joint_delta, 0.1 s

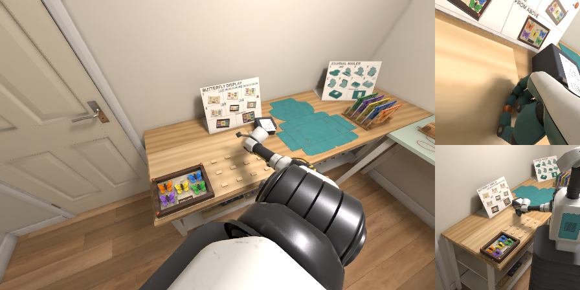R joints -4 46 64 20 -41 52, 343 -666 5, 0 0 -100, 60 -80 0, 4, tips 18 33 106, 18 60 107, 7 44 68, -9 40 60, -21 39 55. Torso joints 439. Base. Head -46 49. Camera 45 -62 739, 46 -47 -75, -72 -70 0

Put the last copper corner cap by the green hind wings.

R496504505503496502497t500502499i501495499m500500498r500501499l500500499 B500500500
